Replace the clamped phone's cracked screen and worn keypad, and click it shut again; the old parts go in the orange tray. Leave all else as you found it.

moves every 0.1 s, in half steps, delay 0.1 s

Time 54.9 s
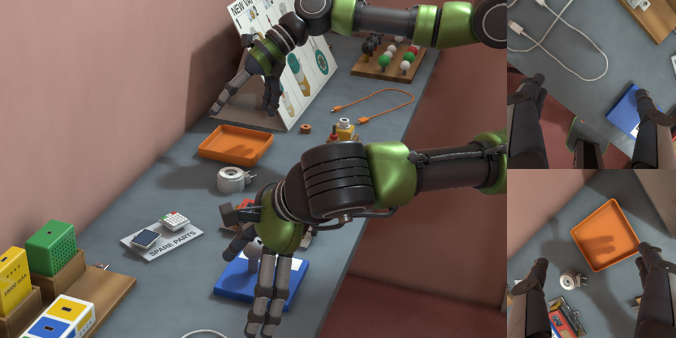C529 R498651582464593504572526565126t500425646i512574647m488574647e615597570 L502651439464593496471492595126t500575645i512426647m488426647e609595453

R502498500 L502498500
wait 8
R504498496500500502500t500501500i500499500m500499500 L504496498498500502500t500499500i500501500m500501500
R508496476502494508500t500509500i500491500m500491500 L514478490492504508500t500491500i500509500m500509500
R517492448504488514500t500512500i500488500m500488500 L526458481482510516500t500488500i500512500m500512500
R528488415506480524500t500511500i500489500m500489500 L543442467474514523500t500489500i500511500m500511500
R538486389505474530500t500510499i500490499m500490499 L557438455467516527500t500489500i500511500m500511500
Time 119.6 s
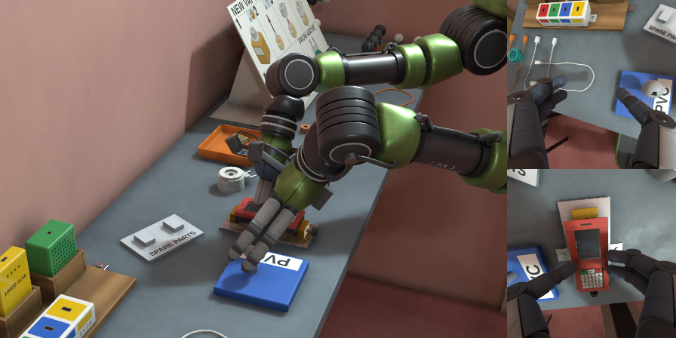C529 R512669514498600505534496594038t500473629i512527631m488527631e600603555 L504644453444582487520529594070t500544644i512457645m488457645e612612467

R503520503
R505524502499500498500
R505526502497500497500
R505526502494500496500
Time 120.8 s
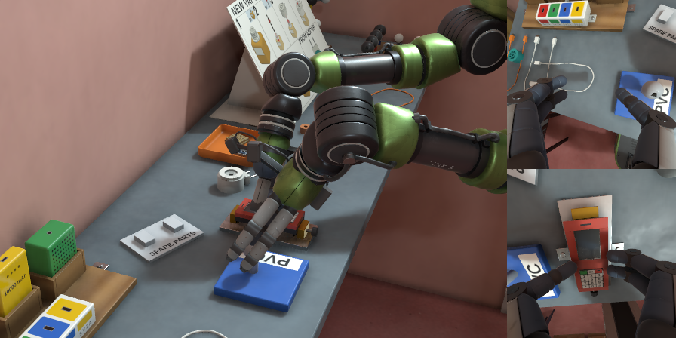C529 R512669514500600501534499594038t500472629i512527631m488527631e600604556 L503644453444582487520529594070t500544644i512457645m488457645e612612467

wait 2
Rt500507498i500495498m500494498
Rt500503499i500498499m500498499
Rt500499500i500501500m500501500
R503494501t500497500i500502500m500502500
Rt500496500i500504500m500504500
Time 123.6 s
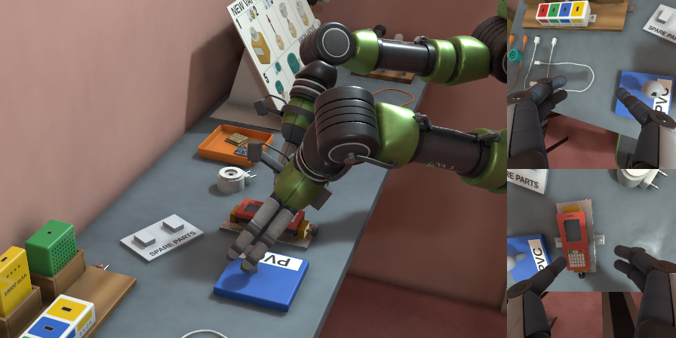C529 R520656522481598496533510594069t500456644i512541644m488541644e617610562 L503644453444582487520529594070t500544644i512457645m488457645e612612467

R602468596492500550500
R606470601495502549500
R610470605500502543500 L500500500
R610472607501502536500
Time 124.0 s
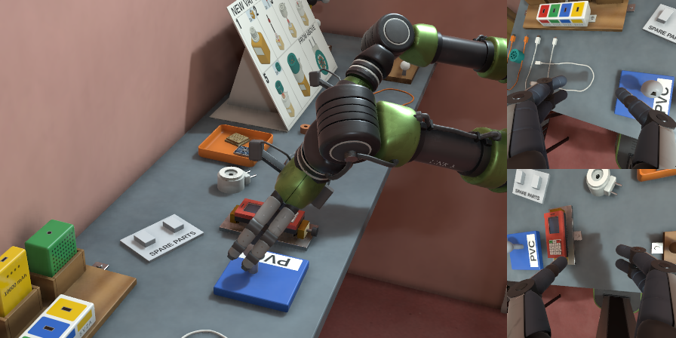C529 R535651537456589492529523593070t500456644i512543645m488543645e647612569 L504644453444582486520530593070t500544644i512457645m488457645e613612467

R610472607503502531500
R604474603504502526500
R589476586505504524500
R568480566503502518500
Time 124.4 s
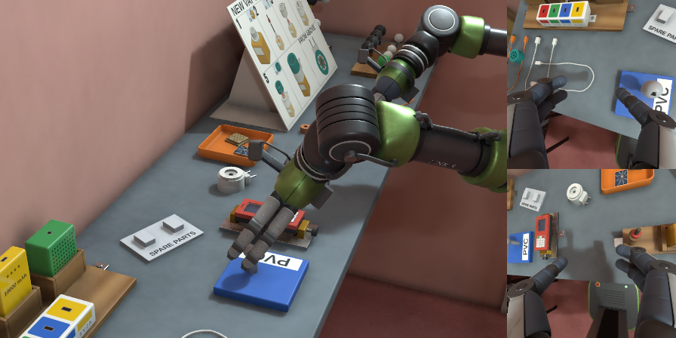C529 R552646554441581493525526593070t500456644i512543645m488543645e672606565 L503644453444581486520530593070t500544644i512457645m488457645e612612467

R544486541502502512500
hold
hold
hold
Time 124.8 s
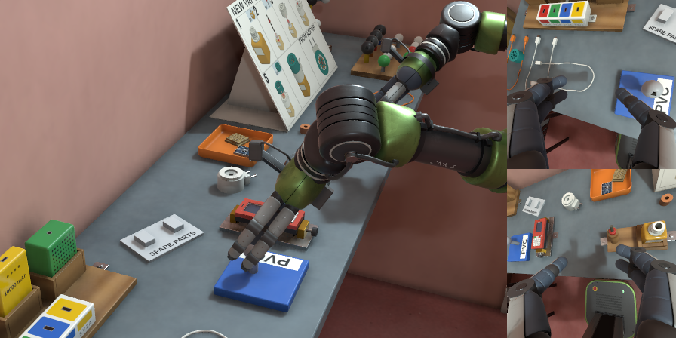C529 R559644561436576495524527593070t500456644i512543645m488543645e681602555 L504644453444581486520530593070t500544644i512457645m488457645e612612467

hold
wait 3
R499502498
hold
hold
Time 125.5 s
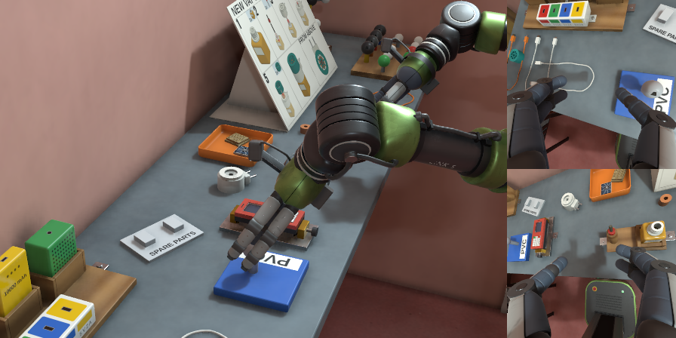C529 R559644561436576495524527593070t500456644i512543645m488543645e681601554 L504644453444582486520530593070t500544644i512457645m488457645e612612467

hold
hold
hold
hold
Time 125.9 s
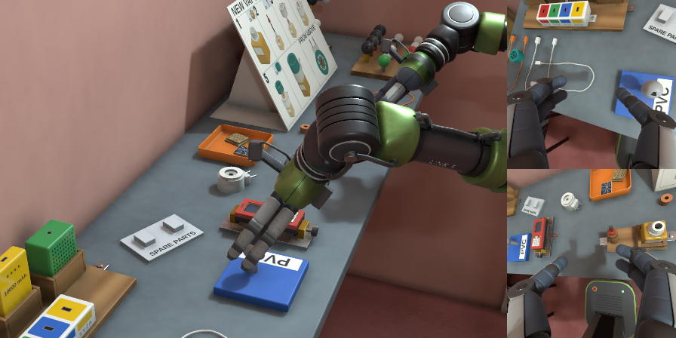C529 R558644561436576495524527593070t500456644i512543645m488543645e681602555 L503644453444582486520530593070t500544644i512457645m488457645e612612467

hold
hold
hold
hold
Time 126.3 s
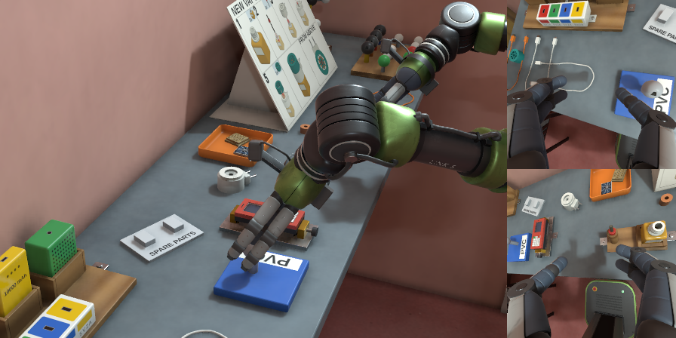C529 R558644561436576495524527593070t500456644i512543645m488543645e681602555 L503644453444582486520530593070t500544644i512457645m488457645e612612467

done
